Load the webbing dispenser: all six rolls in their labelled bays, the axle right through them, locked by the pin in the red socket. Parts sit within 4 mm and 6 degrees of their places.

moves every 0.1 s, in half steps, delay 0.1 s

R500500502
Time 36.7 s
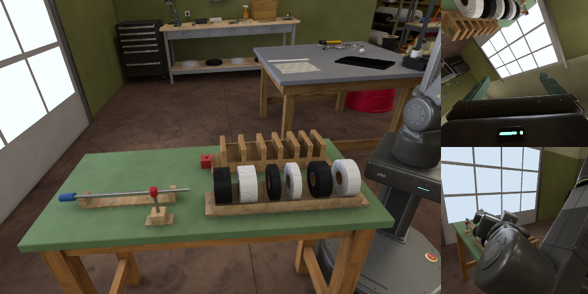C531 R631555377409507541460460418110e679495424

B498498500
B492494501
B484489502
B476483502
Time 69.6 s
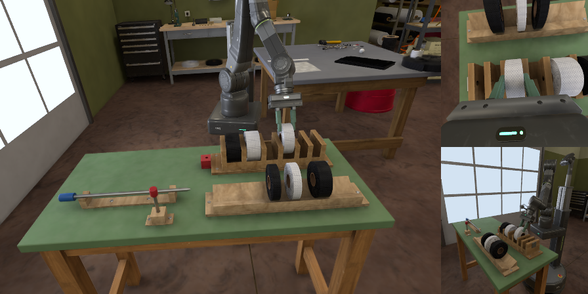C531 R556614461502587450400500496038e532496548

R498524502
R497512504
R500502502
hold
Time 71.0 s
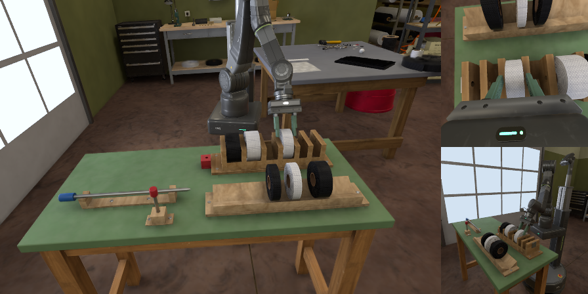C531 R555618460502586450400500496049e534498544

R507450440
R514454423496500499500
R525470409492500500500
R533486402490500500500
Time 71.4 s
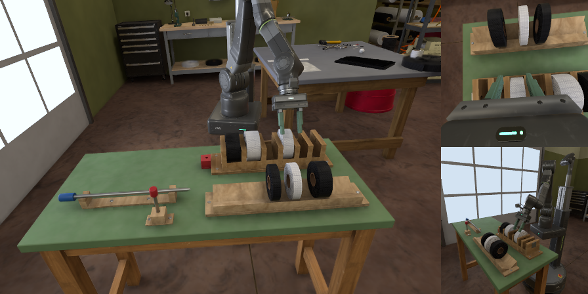C531 R558609447503586449400500495049e534498542

R539498401490500500500
R536500405488500500500
R533500413488500498500
R524500429492500499500
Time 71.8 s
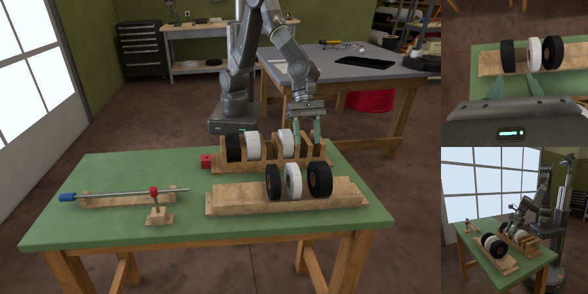C531 R566608425502582443400500496049e541506529

R512498449
R503496472
R498498489498500500500
R498498500
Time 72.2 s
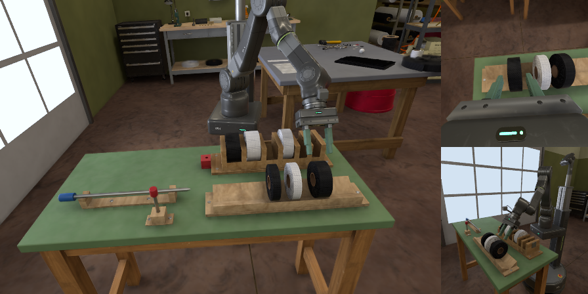C531 R569608413503580440400500496049e544512521

hold
hold
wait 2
R497496504
hold
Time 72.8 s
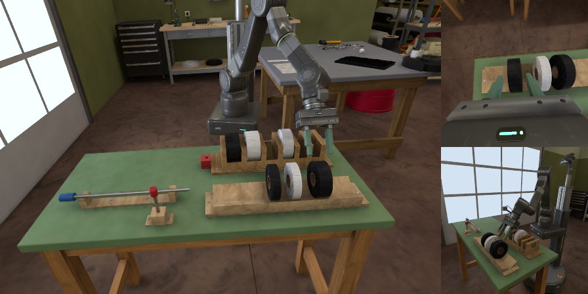C531 R569608413503580440400500496049e544512521

hold
hold
R499512496
R500524488
R499534484
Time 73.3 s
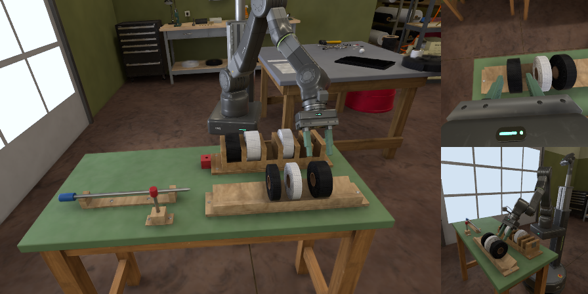C531 R569610412503580440400500496049e544512520

R499536484
R501530486
R500520490
R499510496
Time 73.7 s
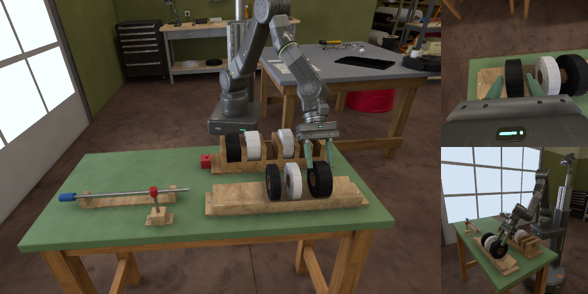C531 R570617408503580440400500496049e546517515

hold
hold
R500498502500500500482
R500498502
hold
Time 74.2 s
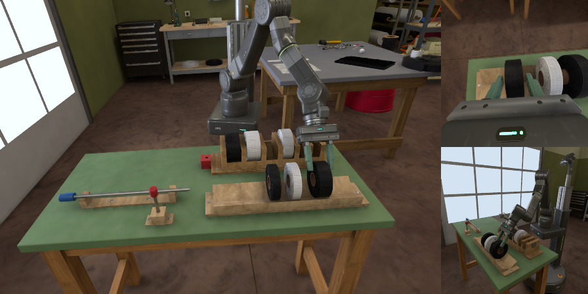C531 R570619407503580440400500496049e546518514

hold
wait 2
R499494504
R498478512500500500490
R498458522
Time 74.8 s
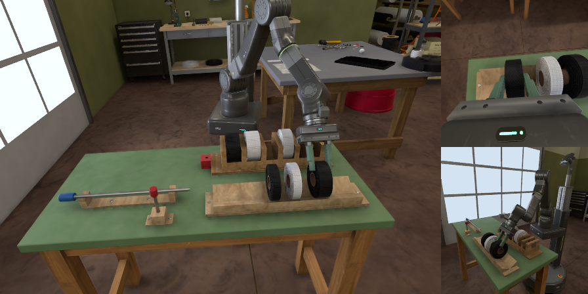C531 R570618407503580440400500496038e546518514

R495436536
R490422545
R475424558502500500500
R461434568504500499500
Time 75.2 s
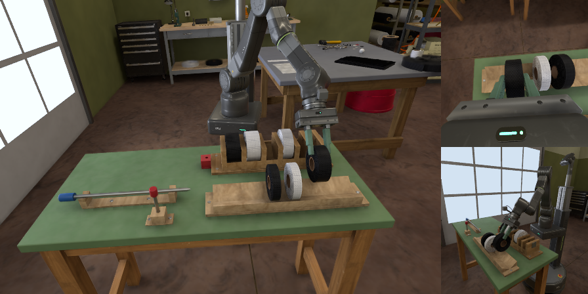C531 R569606414503580440400500496038e543510523

R446452573506500499500
R433468575508500501500
R429476576510500502500
R430480578510500500500
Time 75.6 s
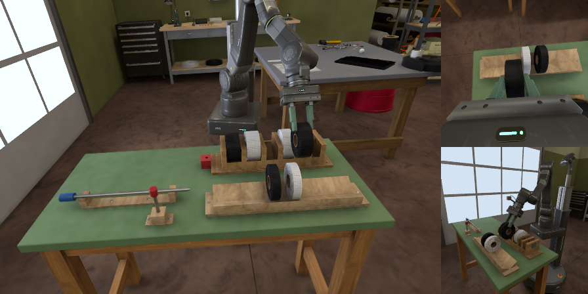C531 R557595430503582443400500495038e534500538

R433488583508502500500
R443498587508502501500
R462512582
R480522574502500500500
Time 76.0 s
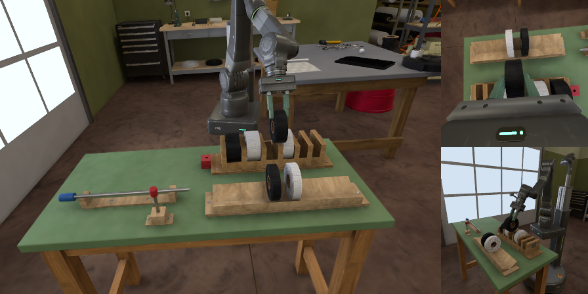C531 R543593447502586449400500496038e525494553

R492522555
R497516536
R499508518
R499502506
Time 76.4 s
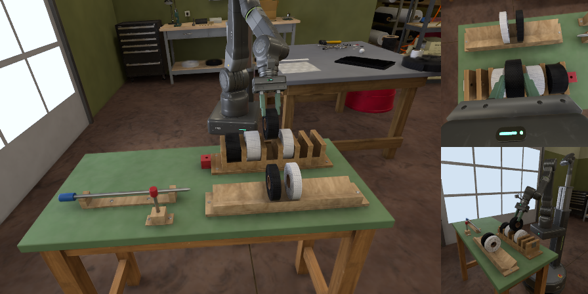C531 R541597460502586449400500496038e522492561

hold
hold
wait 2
R500500500
hold
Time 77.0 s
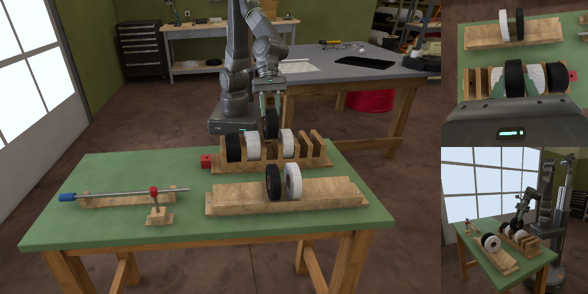C531 R541598460502586450400500496038e522492561

hold
R500498500
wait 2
R498504502
R498510500
R500516500
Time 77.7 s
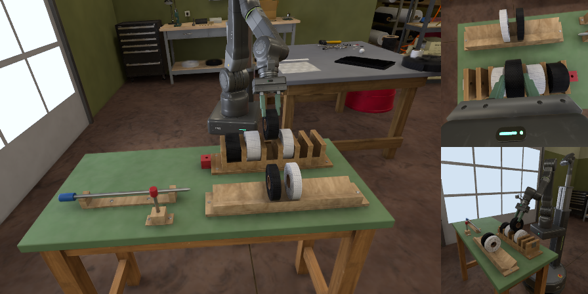C531 R541598460502586450400500496038e522492560

R500522502
R500528502
R498534502
R500540502502498498500
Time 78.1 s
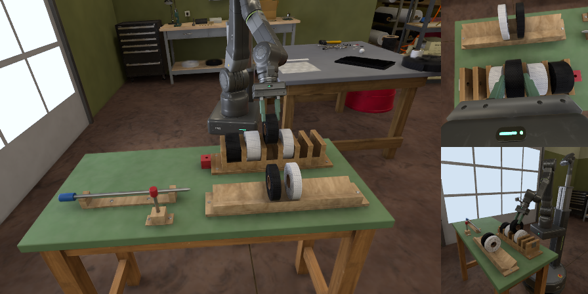C531 R541604460502586450400500496038e524493555

R500542502
R498544500500500500500
R498540500
R498532502
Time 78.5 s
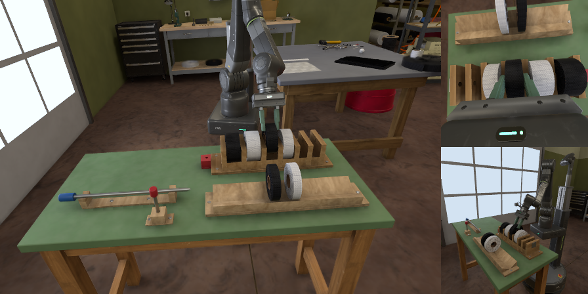C531 R541613460503587450400500495038e526495550

R500524502
R499512504
hold
hold
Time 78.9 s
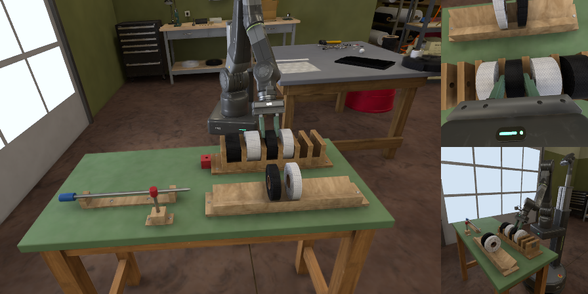C531 R541619460503587450400500495038e528496545

hold
R500500500500500500510
R500500500500500500507
hold
hold
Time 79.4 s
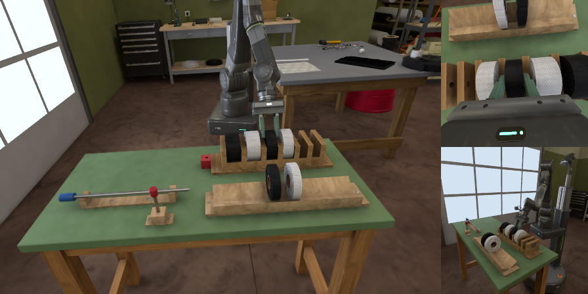C531 R541619460503587450400500495047e528496545

R497490493
R498476479
R502462460
R499452439498500500500
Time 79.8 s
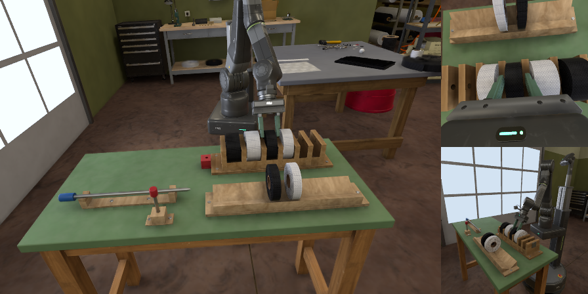C531 R541616458503587450400500495045e528496545

R494456422496500501500
R487470408494502501500
R480486401490502500500
R476498398488500500500
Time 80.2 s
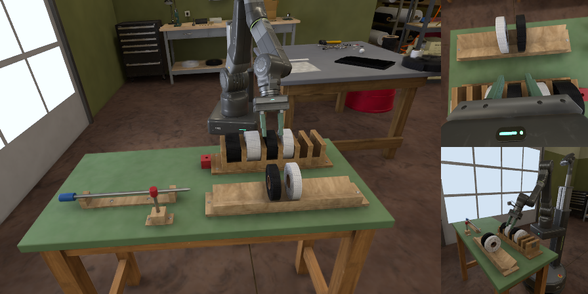C531 R540608441503585448400500495045e528498540

R478502402488500500500
R480502411490500500500
R487500428492500500500
R493498450
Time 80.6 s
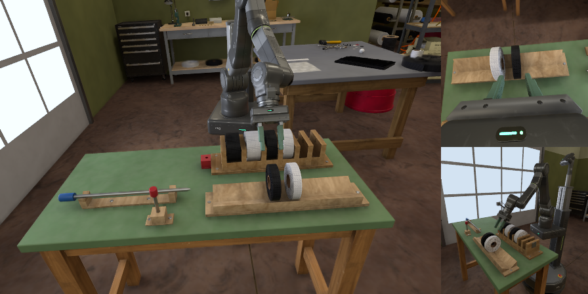C531 R536608419503581442400500495045e529505526

R497496471
R498498489
hold
hold
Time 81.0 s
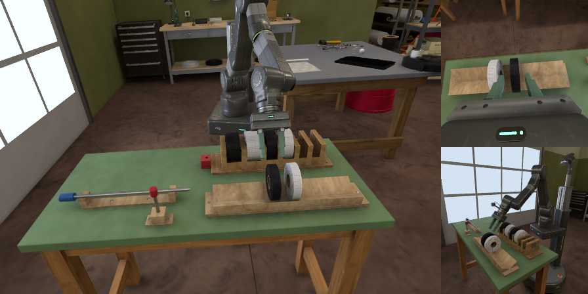C531 R535608411503580440400500495045e529508521

hold
hold
hold
R499496504
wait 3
